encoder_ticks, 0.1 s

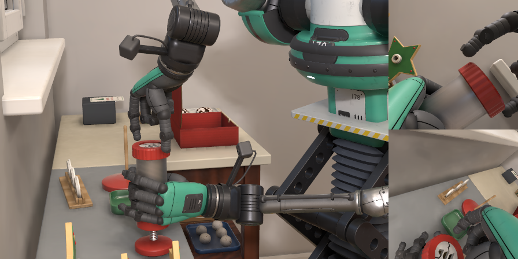R joints 118 2 -118 80 102 -103 156, 487 -35 203, -1 -2 -100, 5 -100 1, 50, tips 15 3 124, 15 91 125, 6 44 74, -10 40 67, -21 39 60. L joints 24 19 -62 89 85 43 29, 513 -69 128, 54 -83 18, -82 -56 -10, 6, tips 22 -26 126, 25 -56 122, 6 -38 104, -10 -36 101, -28 -75 110. Torso joints 239. Camera 967 813 453, -54 -81 -24, -83 56 -1
3387,2070,702,2959,3204,873,3824,50,15,3,124,15,91,125,6,44,74,-10,40,67,-21,39,60,2323,2270,1338,3062,3020,2541,2383,6,22,-26,126,25,-56,122,6,-38,104,-10,-36,101,-28,-75,110,239

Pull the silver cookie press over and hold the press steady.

3374,2067,697,2959,3195,883,3832,50,15,2,124,15,91,125,6,44,75,-10,41,66,-21,39,60,2323,2268,1338,3058,3017,2542,2389,0,22,-42,123,22,-47,119,7,-31,94,-9,-29,92,-28,-75,110,240
